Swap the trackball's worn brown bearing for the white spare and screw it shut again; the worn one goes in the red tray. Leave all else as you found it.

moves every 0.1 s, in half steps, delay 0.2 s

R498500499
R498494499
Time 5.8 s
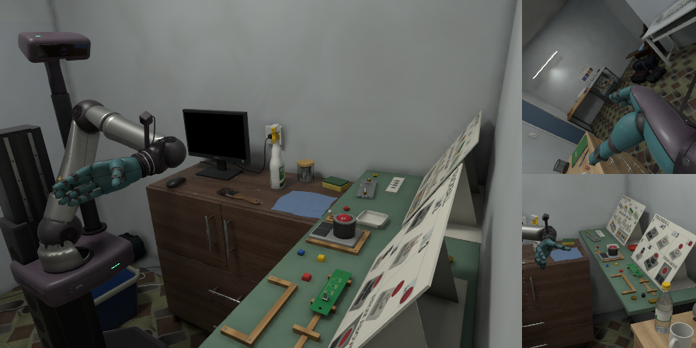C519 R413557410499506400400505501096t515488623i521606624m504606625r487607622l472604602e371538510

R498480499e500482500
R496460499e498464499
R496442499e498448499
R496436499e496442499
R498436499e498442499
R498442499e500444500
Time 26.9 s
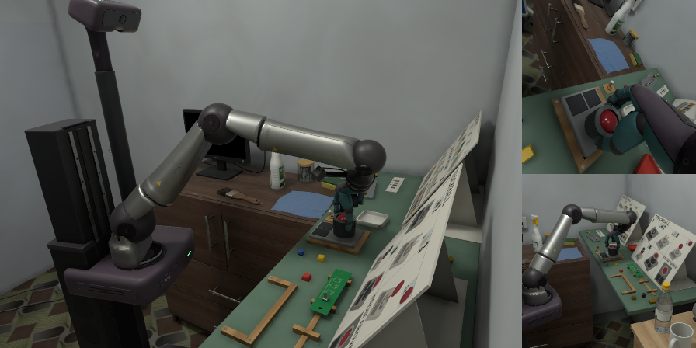C519 R552608457501600499492501600050t515513624i524578625m506578625r490543556l478542551e475539455

Rm500486496
Rt501517498i499492499m500491498
Rt500504500i500498500m500498500
Rt500498500i500501500m500501500
Rt500497500i500503500m500503500
R496498499500510500500t500494500i500506500m500506500r500500501l500500501
R496498499500532500500t500493500i500510500m500509500r500500503
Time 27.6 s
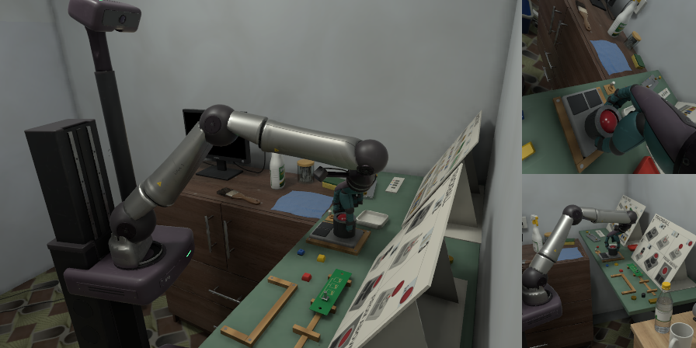C519 R551608456501600500490500600054t515511625i524580625m506580626r490543556l478542551e475539455

R498498499500560500500t500496500i500506500m500506500r500499503l501498505
R498498499500592500500t500499500i499501500m500502499r500498506l500499503e437444531
R498498499500616500500r500499504l501497504
R496498499501632498500t501501500r500501504l501498503
R496498499501638498500r500500502l501499503e402440560
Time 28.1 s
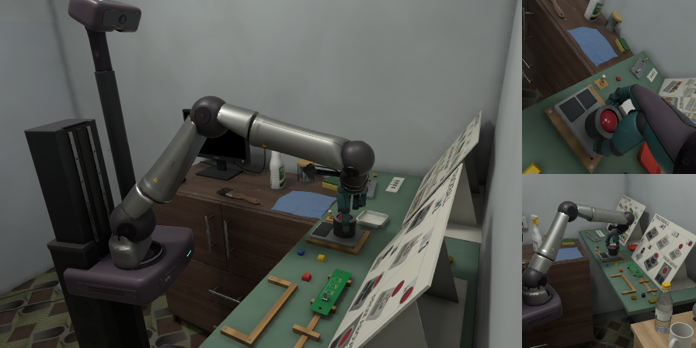C519 R552608456500600499525501597068t514505625i524588625m507588625r490541561l478540555e470534457

R495498496501638498500r500500502
R496496499501636498500
R497498497501634498500r500499501l500501501e433488598
R498498499499630497500r500499501
R500498500499628497500e475548661
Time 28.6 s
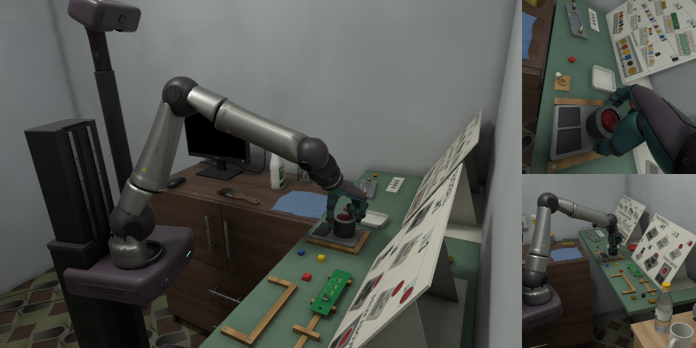C519 R551608456499600500593501536067t515506625i523587626m507588625r490541565l479539559e452523469

R500496500497626497500
R500492500497628497500e514628697
R499490502497632497500
R501490504496636499500
R499494504496638499500
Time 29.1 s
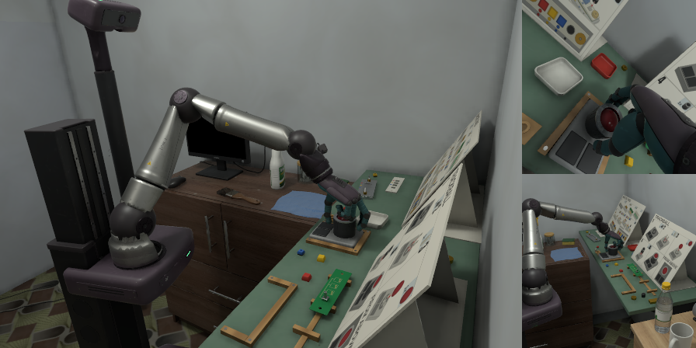C519 R551609456499600501587501450067t515506625i523587626m507588625r490540566l479539559e447532498

R499496502497640501500
R498500499497638501500e602620497
R496500499497622501500
R496502499497600501500
R494500500499566502500
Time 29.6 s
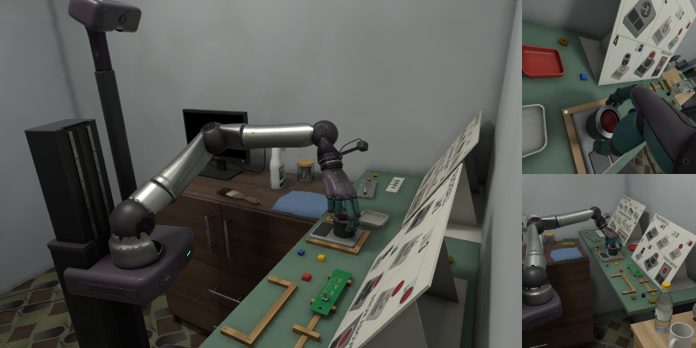C519 R552607456501600501510501400067t515506625i523587626m507588625r490540566l479539559e461562516

hold
R496500499501514503500
hold
hold
hold
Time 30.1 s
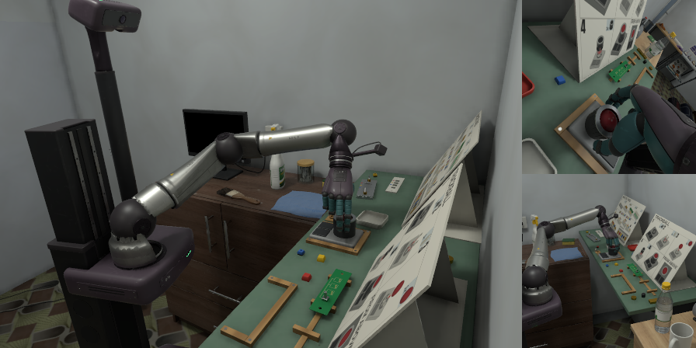C519 R551608456501600500473500404067t515506625i523587626m507588625r490540566l479539559e472569511

Rt500509500i500491500m500491500
Rt500511500i500489500m500488500
Rt500511500i500489500m500489500
Rt500501500i500499500m500499500
Rt501515498i499494499m500494498r500500498l500500499
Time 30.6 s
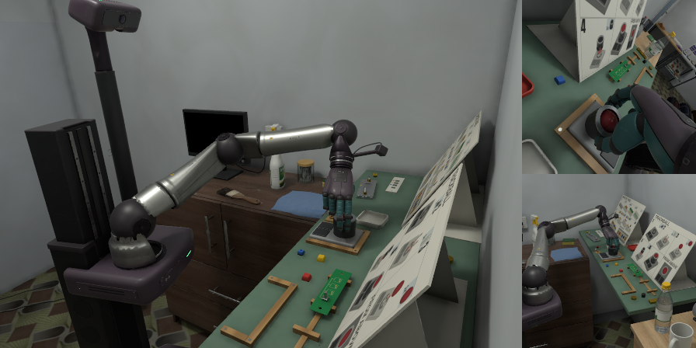C519 R551608456500600500472500404053t515512625i524579626m507580626r490540566l479539559e472569510

Rt502529494i499488498m499488497r500500497l500500497
R498498499500490500500t502534492i499484497m499484496l501500497
R496498499500468500500r500500497
R496498499500436500500t502535491i498480496m500481495r500500497l501501498e447476539
R496498499500404500500t502534491i498481496l500500498
R498496499500380500500t502533492i498482497m500483496r500500497l500500498
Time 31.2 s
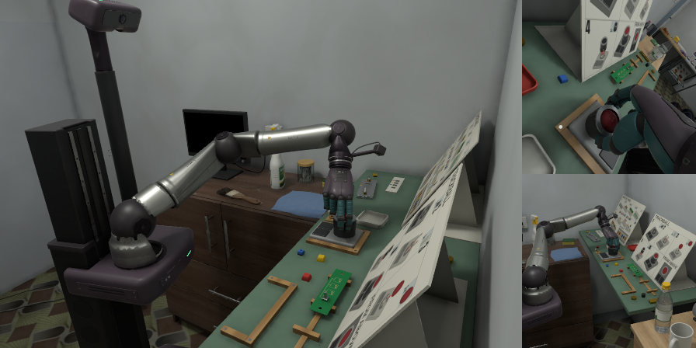C519 R552608456500600500481500402050t515514625i524579625m506579625r490540562l479539556e471569511

R498496499500368500500t502532492i498483497m500484496l500500498e402398509
R496498499499362497500t502530493i499484497m500485496r500501497l500501498
R496498499499362497500t501528494i499485498l500501498
R496500499499362497500t501527494i499486498m501486497
R496500499499366497500t501526495m501487497r499501499l500501499e461346328
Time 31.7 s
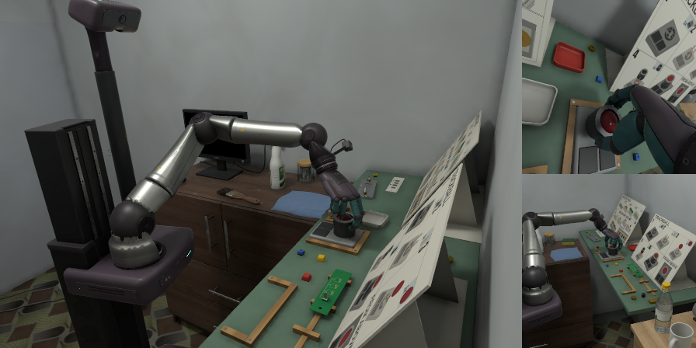C519 R552608456499600501560501420050t516514625i524579625m505579625r490541558l479540553e455553515

R496500499499370497500l500501499
R496498501501372498500r499501499
R496496501501372498500r500502499e518450339
R496496501501368498500t500527494
R497496501501364498500t501528494i498485498m500486497
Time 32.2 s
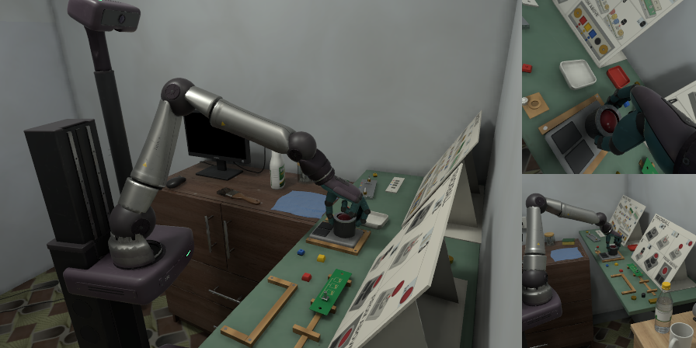C519 R552608456499600500600501499050t516514625i524579625m507579625r490542556l478542551e447525484

R498496499503360499500t501529494e581530417
R498496499503362499500
R497498497504378499500
R497496497504402499500
R497494497504436501500
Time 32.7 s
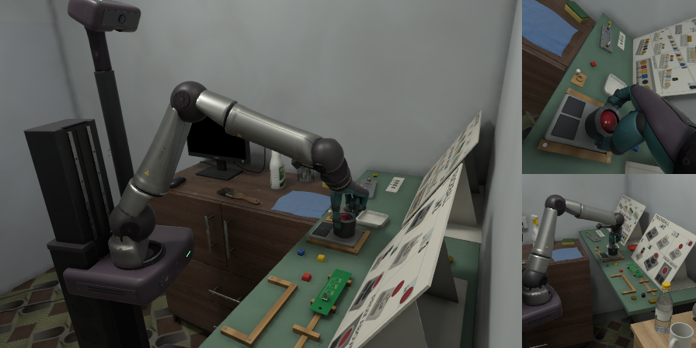C519 R552607457500600498560501580050t515513625i524578626m507579625r490543556l478542551e458526464

R497492497t502527494
R497488497
R496486499
hold
hold
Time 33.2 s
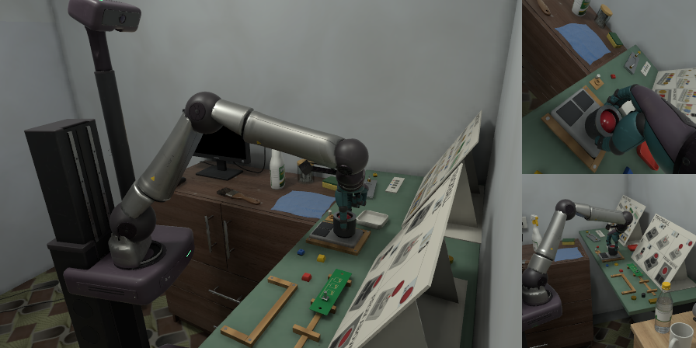C519 R551606456500600500528500596050t515513624i524578626m507579625r490543556l478542551e467532457

hold
hold
R499480497
R499460497
R497436497e490492505
R494424498500502500500
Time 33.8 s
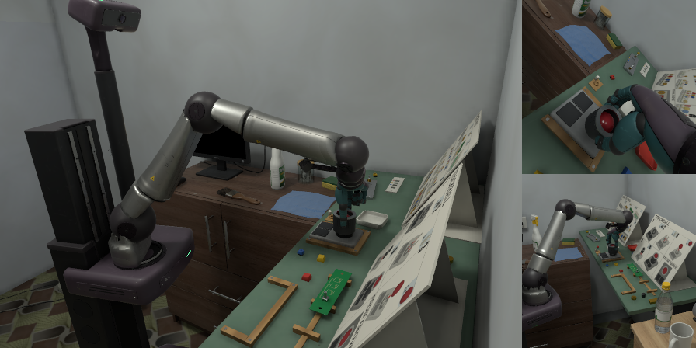C519 R551604457500600500528500596050t515513624i524578626m507579625r490543556l478542551e467531457

R489430494500514500500
R483442488500530500500
R472466478500552500500
R462482470500572500500
R455496466501586498500
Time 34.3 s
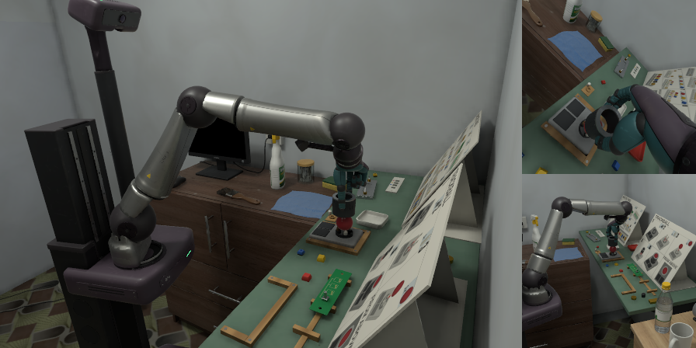C519 R550592455500600500537500593050t515513624i524578626m507579625r490543556l478542551e463528458

R450502462501596498500
R448506461501598498500t503527495i498486498m500487497
R448506459500600500500
R448508459498600499500e397472516
R448506459498600499500
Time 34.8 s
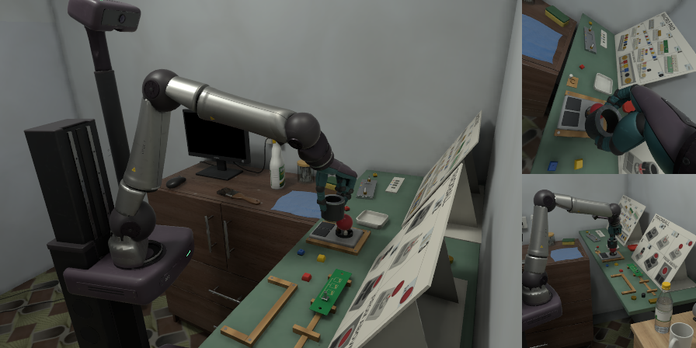C519 R541591449500600500584500555050t516513624i524578626m507579625r490543556l478542551e443518461

R450506462498596499500
R451504462501594498500
R453506463499592497500
R455506464498590499500e456496512
R455506464498592499500e473502529
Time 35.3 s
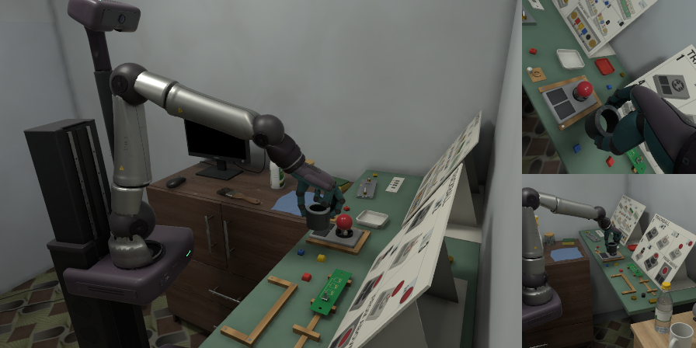C519 R531593441500600501599500489050t516513624i524578626m507579625r490543556l478542551e424513463

R454506461498596499500e490506554
R452506461498598499500e505514580
R450506460497598501500
R451514462497596501500
R453524463497592501500
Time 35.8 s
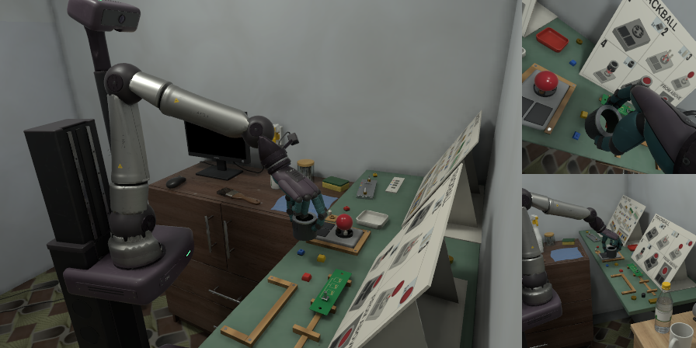C519 R522595434501600501572500431050t516513624i524578626m507579625r490543556l478542551e418513469

R460540468497580501500
R467558474497564501500
R477568482499544502500
R485570489
R492558493
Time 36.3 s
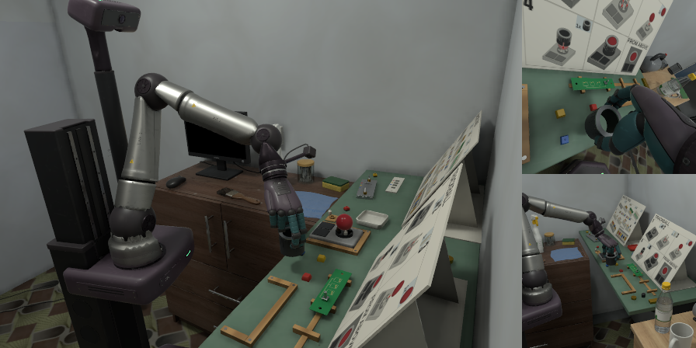C519 R514603428501600500524500403050t516513624i524578626m507579625r490543556l478542551e428521490

R497544497
R498526499
hold
hold
hold
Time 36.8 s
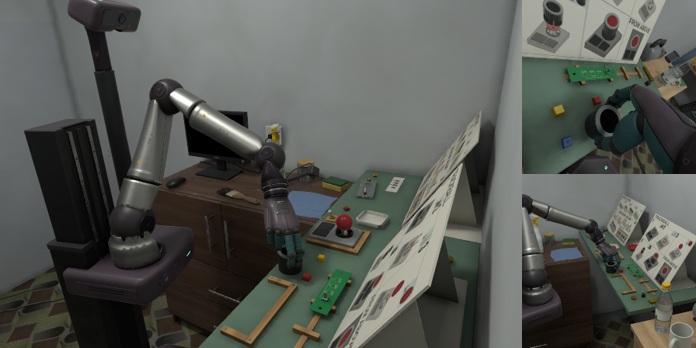C519 R513613427500600500517500401050t516513624i524578626m507579625r490543556l478542551e436526495

hold
hold
R498500499
R498502499
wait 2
Rt501520497i498490499m500490498
Rt500506500i499497500m500497500
Rt500499500i500501500m500501500
Rt500497500i500503500m500503500
Rt500495500i500505500m500505500
Rt500492500i500509500m500509500r500499502l500499501
Rt499495500i500506500m500506500r500498506l501498505
Rt499499500i500502500m500502500r500498504l500499504
R498494499r500498506l501498504
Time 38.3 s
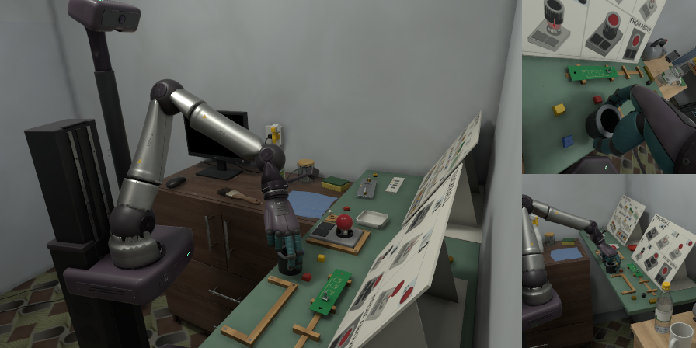C519 R513614427500600500517500401063t516507625i524585626m507585626r490543556l478541551e436526496

R498482499r500499505l501498503
R498464499l501499503
R500446500499502497500r500500502
R504434506500502494500r500500501
R516434520497504484500l500500501
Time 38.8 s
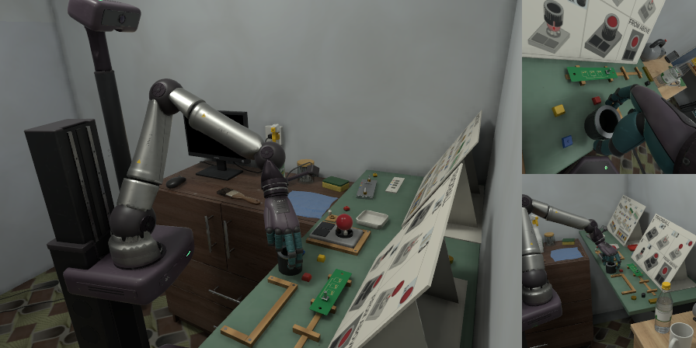C519 R513611427500600500517500401067t515506625i524587626m507588626r490540565l479538558e435525495

R530442537497504472500
R547456556494506460500
R559470570496506450500l500501501
R565484577496508444500
R568494580496508442500
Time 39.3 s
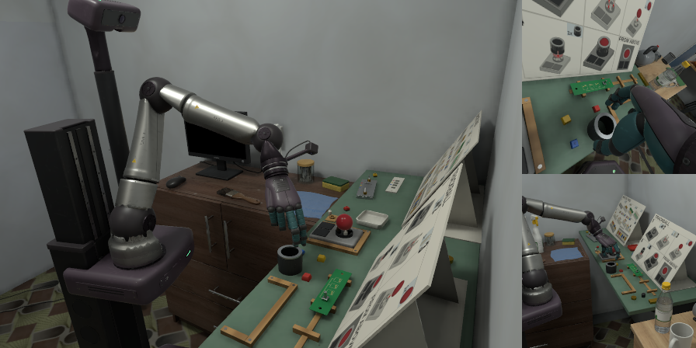C519 R518600432513599498514496401067t515506625i524587626m507588626r490540566l479538559e428524497

R570498581497508440500
R568500580496508442500
R562500574497506446500
R554500565497506453500
R541500548500504464500
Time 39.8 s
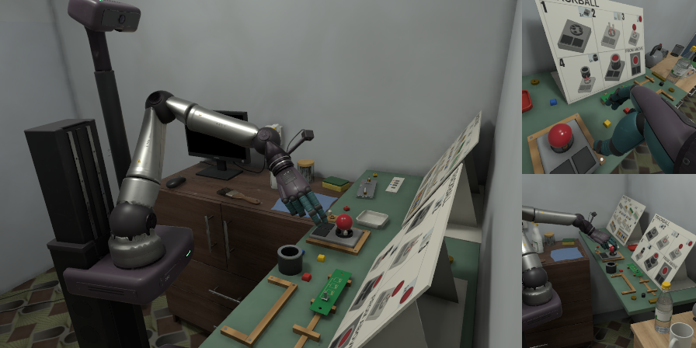C519 R533597448550586492505488401067t515506625i524587626m507588626r490540566l479539560e425537514

R529500533500502475500
R515500518501500485500
hold
hold
hold
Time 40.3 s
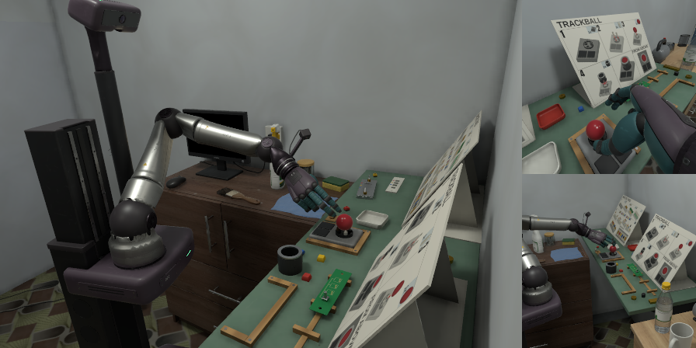C519 R543597458569572490499486401067t515506625i524587626m507588626r490540566l479539560e426550526

hold
hold
hold
R497498495
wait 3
R501500498i500501500m500499500
R507512498t500504500i500497500m500495500
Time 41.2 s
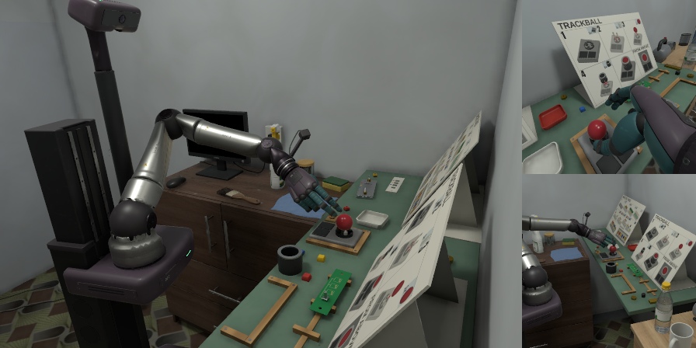C519 R543597457570571490499486401067t515506625i524587626m507588626r490540566l479539560e426551526

R516528497
R525544494t500504500
R532552494t500499500i500501500
R530544493t500506499i500498499m500496499r500500499l500500499
R523534495t500502500m500499500r500500501
R516522497t500507500i500497500m500497500r500500499
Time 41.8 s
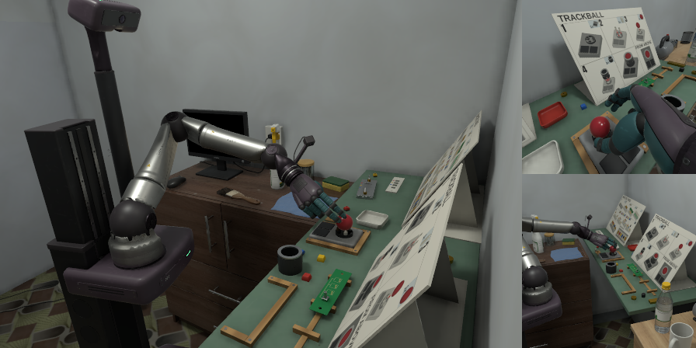C519 R547603457570571490499486401059t515510625i524585626m507583626r490540566l479539560e431554527

R512516496t500499500i500499500m500502500r500500501l501500500
R508510496t500498500
hold
hold
hold
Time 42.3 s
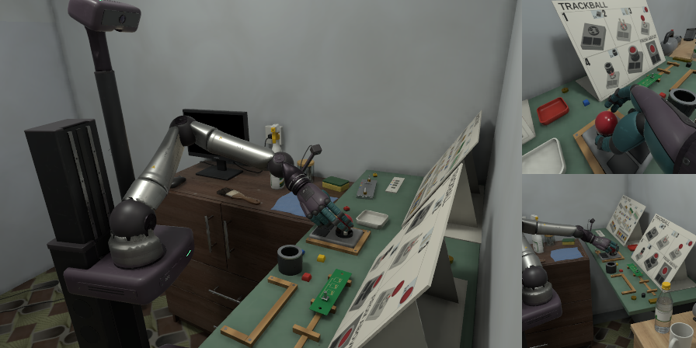C519 R551608456570571490499486401054t515513624i524582625m507582625r490540566l479539559e436557527

R498498499t500506500i500494500m500494500
Rt500512500i500488500m500488500
Ri500489500m500488500
Rt500504500i500499500m500499500r500500499
Rt501506499i499501500m500500499r500500497l500500498
Rt501510497i499499499m500498498
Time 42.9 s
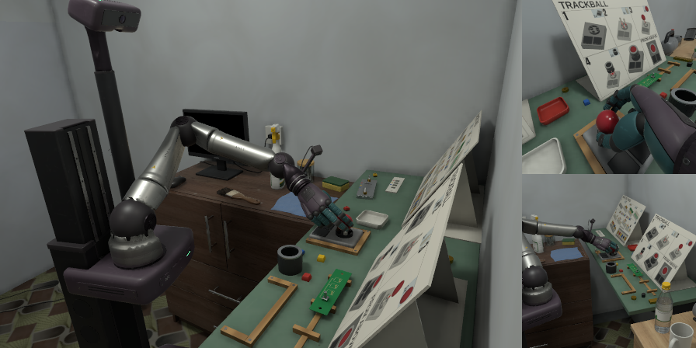C519 R551609456570571490499486401039t515519625i524572625m507573626r490540566l479539559e437557527

Rt500509498i499497499r500500497l500500497
R498488499t500510498i500493499m500493498r500500497
R498478499r500500497l501501498
R500462500r500500497l501501498
R503452505500498500500m499494499r500500497l500501498e491472484
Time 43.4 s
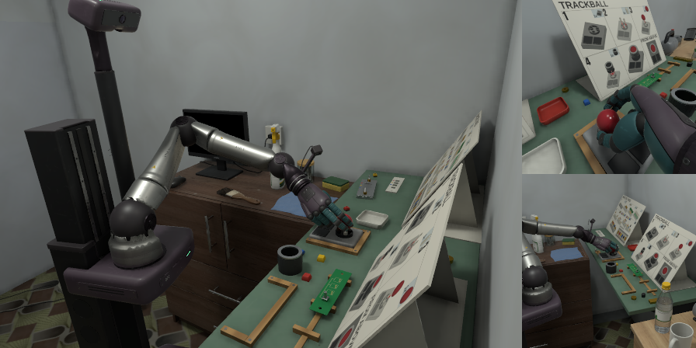C519 R551608456570571490499486401038t515521624i523574625m507575625r490540562l479539556e436557527

R515450518499492502500
R532456536499486502500r500501497l500500498
R554470558499476502500
R568482574501470503500l500501498
R572492579501468503500
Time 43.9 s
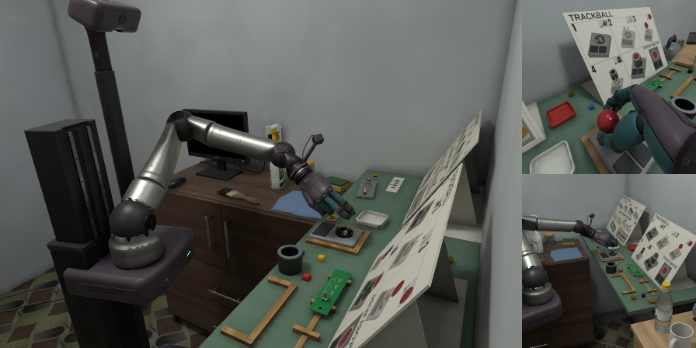C519 R553600459569572492503486401037t515521624i524572625m506574625r490540558l479541553e435552524

R566496573501470503500r499501499
R552498558500476500500
R537498542500482500500
R520496523r500502499
hold
